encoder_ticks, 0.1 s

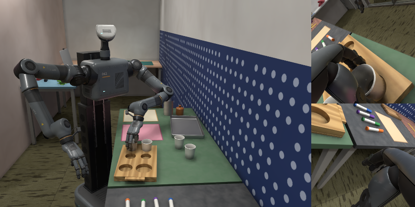R joints -34 110 -20 112 -22 -8 124, 417 -440 57, 0 0 -100, 100 0 0, 96, tips 17 -13 122, 29 106 123, 6 107 125, -18 107 121. L joints 43 36 -75 119 31 -57 31, 414 -93 66, 0 -1 -100, -48 88 0, 74, tips 17 -1 124, 28 -92 125, 6 -92 125, -13 -40 66. Torso joints 666. Base. Camera 1403 -943 736, -65 69 -31, 72 69 2
1661,3296,1818,3322,1802,1956,3455,96,17,-13,122,29,106,123,6,107,125,-18,107,121,2533,2459,1200,3400,2404,1403,2404,74,17,-1,124,28,-92,125,6,-92,125,-13,-40,66,666,0,0,2048

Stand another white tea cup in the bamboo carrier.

1662,3297,1817,3323,1803,1955,3454,96,17,-13,122,29,106,124,6,107,125,-18,107,121,2553,2485,1226,3436,2444,1380,2399,75,17,0,124,28,-93,125,6,-93,125,-13,-40,66,666,0,0,2048
